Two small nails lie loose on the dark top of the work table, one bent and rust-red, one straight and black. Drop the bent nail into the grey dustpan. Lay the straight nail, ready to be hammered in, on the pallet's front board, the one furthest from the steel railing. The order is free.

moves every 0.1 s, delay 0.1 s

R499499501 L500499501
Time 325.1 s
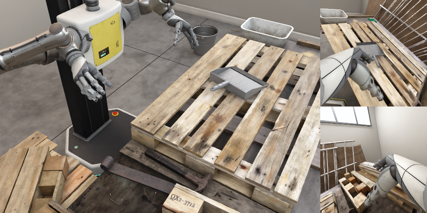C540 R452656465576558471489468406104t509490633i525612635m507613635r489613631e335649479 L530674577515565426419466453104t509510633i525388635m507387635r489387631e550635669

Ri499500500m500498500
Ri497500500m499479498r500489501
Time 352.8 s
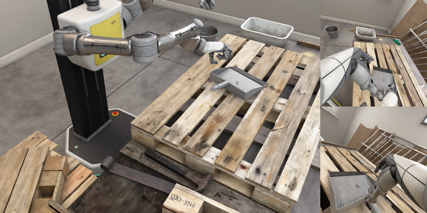C540 R575702587546589508589455489034t514516625i516586626m506547580r489543571e481644514 L558644621548566442450466420104t509510633i525388635m507387635r489387631e529627709

R476494496
R487497498
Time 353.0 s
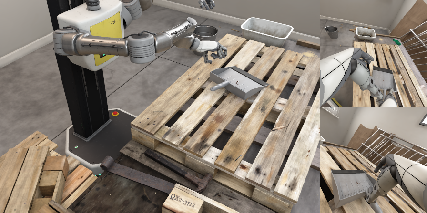C540 R569700586545589508589455489035t514516625i516586626m506547580r489543571e480643512 L558644621548566442450466420104t509510633i525388635m507387635r489387631e529627709

hold
R498499500
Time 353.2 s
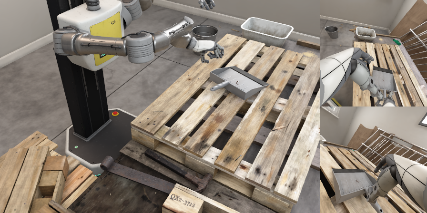C540 R567700586545589508589456489035t514516625i516586626m506547580r489543571e479642511 L558644621548566442450466420104t509510633i525388635m507387635r489387631e529627709

hold
hold
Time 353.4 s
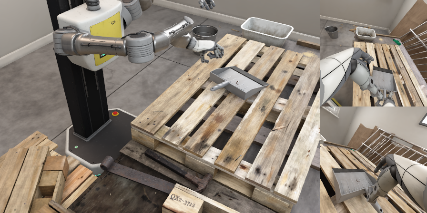C540 R567700586545589508589456489035t514516625i516586626m506547580r489543571e479642511 L558644621548566442451466420104t509510633i525388635m507387635r489387631e529627709

hold
hold
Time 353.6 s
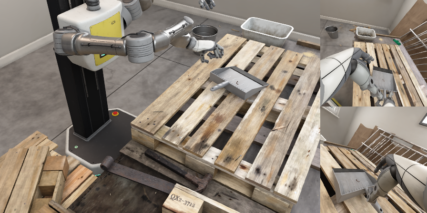C540 R567700586545589508589456490035t514516625i516586626m506547580r489543571e479642511 L558644621548566442451466420104t509510633i525388635m507387635r489387631e529627709

hold
hold
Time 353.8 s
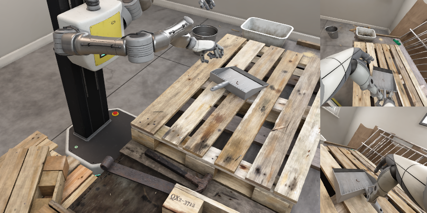C540 R567700585545589508589456490035t514516625i516586626m506547580r489543571e479642511 L558644621548566442450466420104t509510633i525388635m507387635r489387631e529627709

hold
hold
